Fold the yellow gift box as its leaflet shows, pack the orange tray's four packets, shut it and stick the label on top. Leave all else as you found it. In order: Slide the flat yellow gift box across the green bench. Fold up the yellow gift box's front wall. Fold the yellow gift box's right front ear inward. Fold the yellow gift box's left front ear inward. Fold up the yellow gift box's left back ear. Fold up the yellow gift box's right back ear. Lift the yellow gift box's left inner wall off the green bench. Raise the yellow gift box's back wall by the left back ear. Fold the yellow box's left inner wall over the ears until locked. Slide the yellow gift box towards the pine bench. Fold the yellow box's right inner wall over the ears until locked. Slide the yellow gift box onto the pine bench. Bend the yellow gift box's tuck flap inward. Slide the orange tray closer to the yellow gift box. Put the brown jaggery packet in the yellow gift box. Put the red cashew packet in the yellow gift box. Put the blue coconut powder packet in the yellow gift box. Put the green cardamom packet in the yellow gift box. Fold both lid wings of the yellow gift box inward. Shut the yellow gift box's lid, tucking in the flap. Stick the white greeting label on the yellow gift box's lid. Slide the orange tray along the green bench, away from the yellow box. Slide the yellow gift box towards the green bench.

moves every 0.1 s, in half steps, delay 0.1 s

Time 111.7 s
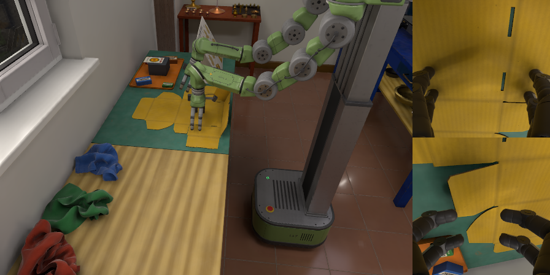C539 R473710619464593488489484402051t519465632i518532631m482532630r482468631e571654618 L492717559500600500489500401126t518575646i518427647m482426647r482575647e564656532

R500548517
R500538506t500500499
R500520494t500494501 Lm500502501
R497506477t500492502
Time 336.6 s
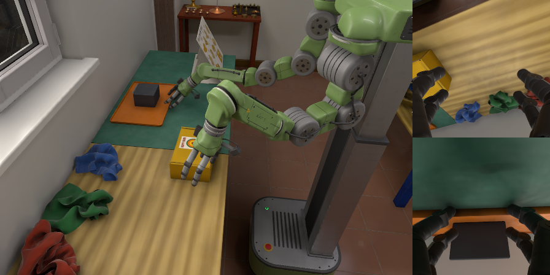C539 R455714598429570507489499401072t518457647i518544647m482544646r482456646e571658566 L496661414474597503455491411101t518558646i518442646m482442646r482558646e572640440

Rt500500499i500499500
R500500500
R509480501t501500499
R517456495
R514440472501504502500i500500499
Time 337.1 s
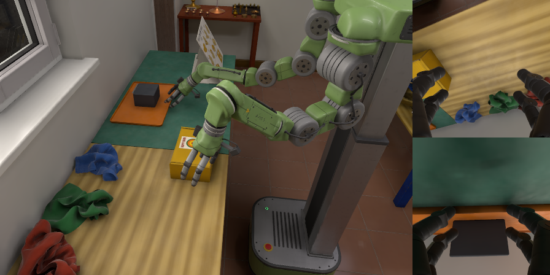C539 R456711598429570507489500401071t518457646i518543647m482544646r482456646e572658566 L495661415475597503455491411101t518558646i518442646m482442646r482558646e572640440

R502436445501506502500
R491434428501508502500
R483436420501510502500i500501500
R480438417501510502500t499500500
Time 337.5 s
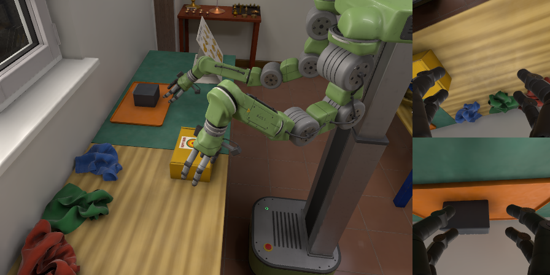C539 R455698586428569511484500401071t519456646i518543646m482544646r482456646e575658560 L496661415474597503455491411101t518558646i518442646m482442646r482558646e572640440

R480442417501510502500
R473460412500508500500
R466480406498506501500
R463490405500506500500
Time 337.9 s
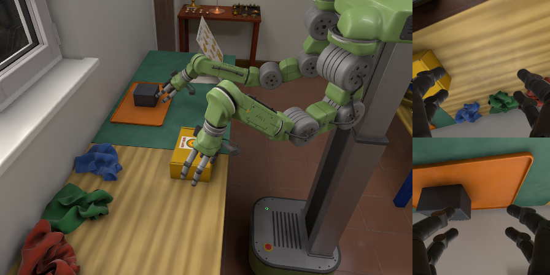C539 R450688567429568517477500403072t518456646i518544647m482544646r482456646e572654553 L496661415475597503455491411101t518558646i518442646m482442646r482558646e572640440

R463492403500506500500
R463490403500506500500
R463490403500506500500
R463490405498506501500
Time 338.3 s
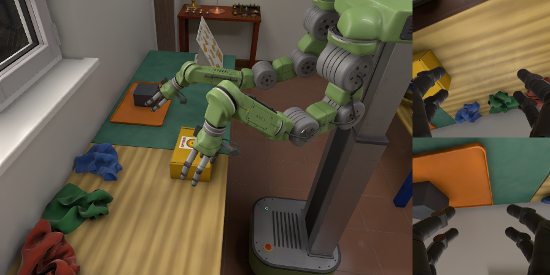C539 R441686546430568521473501404072t518456646i518544647m482544646r482456646e563649545 L495661414475597503455491411101t518558646i518442646m482442646r482558646e572640440

R467490412498506501500
R481492445
hold
R503498501500500500500
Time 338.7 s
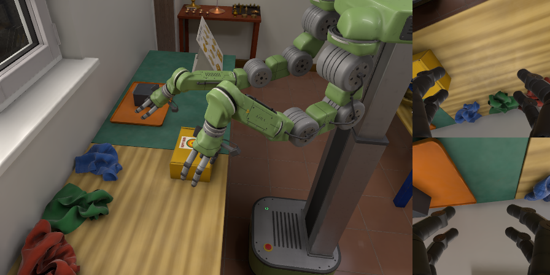C539 R435685530431568523469500405072t518456646i518544647m482544646r482456646e554642535 L495661414475597503455491411101t518558646i518442646m482442646r482558646e572640440

hold
hold
hold
R503500501
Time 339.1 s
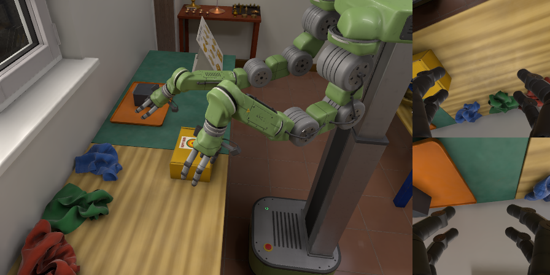C539 R435685531431568523469500405072t518456646i518544647m482544646r482456646e554642535 L496661415475597503455491411101t518558646i518442646m482442646r482558646e572640440

R503500503
hold
hold
hold
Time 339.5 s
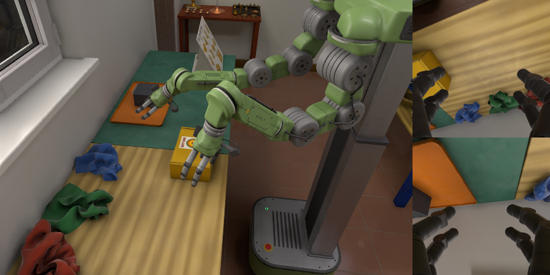C539 R435685531431568523469500405072t518456646i518544647m482544646r482456646e554643535 L496661414475597503455491411101t518558646i518442646m482442646r482558646e572640440

B503497500
R503500501 B510488500
B521475500
B529465500
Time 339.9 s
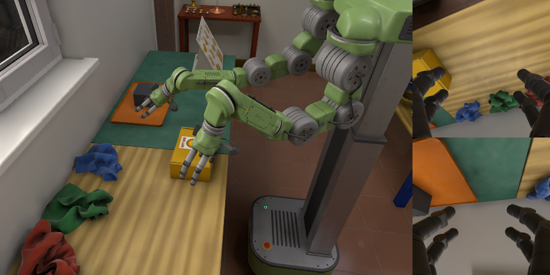C539 R433684533430568523469501405072t518456646i518544647m482544646r482456646e552643538 L494661416474597504455491411101t518558646i518442646m482442646r482558646e571640442

B532462500
B530464500
B524472500
B514484500
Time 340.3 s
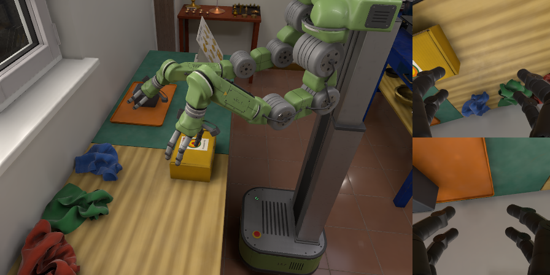C539 R421686554431569522469500405072t518456646i518544647m482544646r482456646e541643555 L481661437475597502455490411101t518558646i518442646m482442646r482558646e560640459

hold
hold
hold
hold
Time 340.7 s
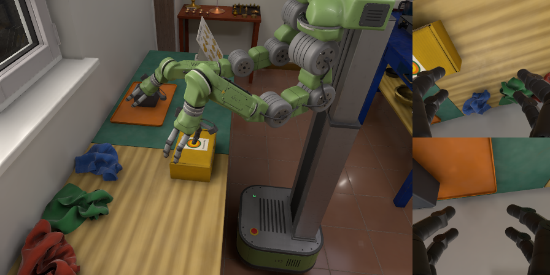C539 R421684553430568523469501405072t518456646i518544647m482544646r482456646e539643559 L481661437474597503455491411101t518558646i518442646m482442646r482558646e557640463

hold
hold
L501498506500500500500
hold
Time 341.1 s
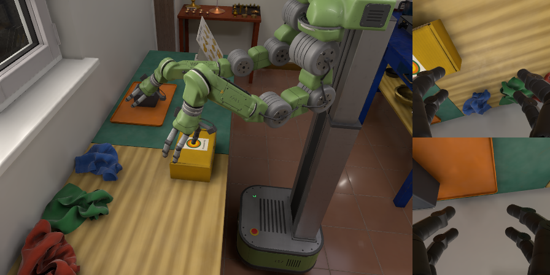C539 R419686555431568523469500405072t518456646i518544647m482544646r482456646e539642559 L480661438475597503455491411101t518558646i518442646m482442646r482558646e557640463

hold
L506498498
R501502502 L501502502
R500518504e496514500 L500516504e496518500
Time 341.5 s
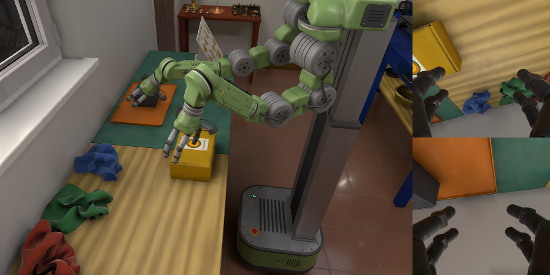C539 R420685554430568523469501405072t518456646i518544647m482544646r482456646e539643559 L481661438474597503455491411101t518558646i518442646m482442646r482558646e557640463

R502534504e498532501 L500532504e497534499
R503548503e498544501 L502546504e500546500
R503550501e497544499 L503550501e500550500
R504546500e497544499 L504548500e498548501
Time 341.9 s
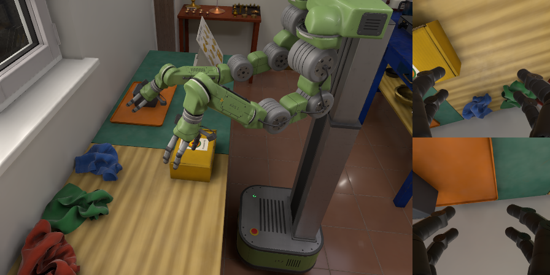C539 R420693554431568523469500405072t518456646i518544647m482544646r482456646e539648559 L480670438475597503455491411101t518558646i518442646m482442646r482558646e557646463

R503540501e497544499 L504542500e497544499
R503532501e497542499 L503532501e496538500
R503520503e497530499 L502518504e495524498
hold
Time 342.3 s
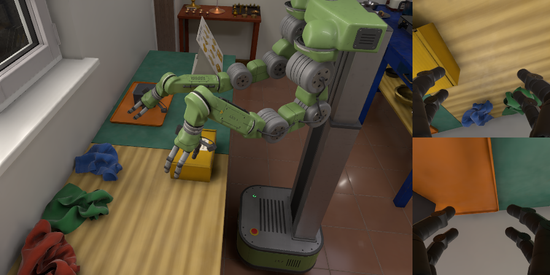C539 R420702554431568523469500405072t518456646i518544647m482544646r482456646e539658559 L480678438475597503455491411101t518558646i518442646m482442646r482558646e557656463

R501498502 L503498501
hold
hold
hold
R493524503
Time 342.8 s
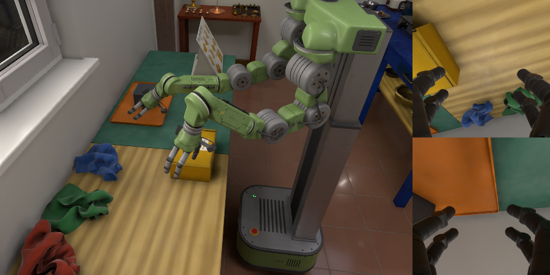C539 R420702554431568523469500405072t518456646i518544647m482544646r482456646e539660559 L480678438474597503455491411101t518558646i518442646m482442646r482558646e557657463

R485546504
R485546504
R492536506498500501500
R499528507
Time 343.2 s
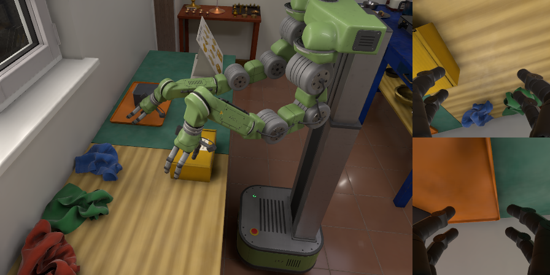C539 R417710555431568523469501405072t518456646i518544647m482544646r482456646e535659558 L480678438475597503455491411101t518558646i518442646m482442646r482558646e557657463

R503522507
R504512505
Rt501499501
hold
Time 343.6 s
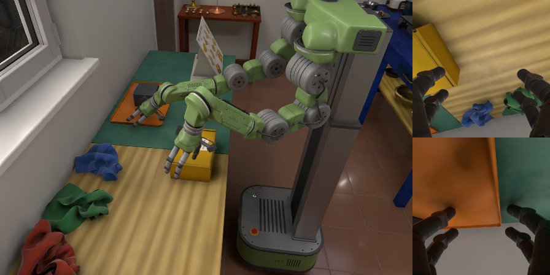C539 R416714555430568523469500405071t517457646i518544647m482544646r482456646e535660559 L481678438474597503455491411101t518558646i518442646m482442646r482558646e557657463

hold
R504510515t502499501
R506508528
R507508543t502497500
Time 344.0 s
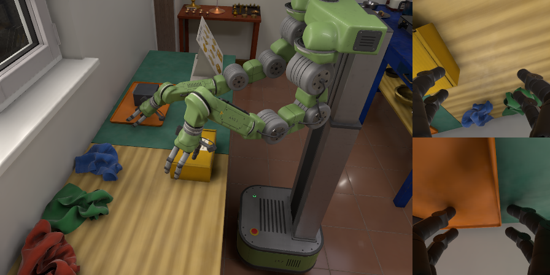C539 R416713556430568523469501405070t518458647i518544647m482544646r482456646e535660559 L480678438474597503455491411101t518558646i518442646m482442646r482558646e557657463

R509510553
R510510563t502495500i500495500
R508510570t502494500i500487500
R507510573t501494500i500481501
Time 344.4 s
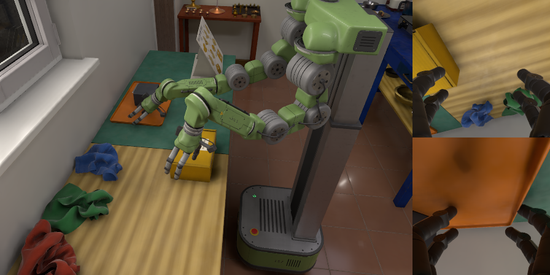C539 R417713564430568522470500405084t519459646i518559645m482544646r482456646e537662563 L481679437474597503455491411101t518558646i518442646m482442646r482558646e557657463

R508510570t501494500i500478500
R509510568t501494501i500477501
R509510568t500503500i500490501m500495500r500505500
R510510563t500510499i500487501m500488499r500512499
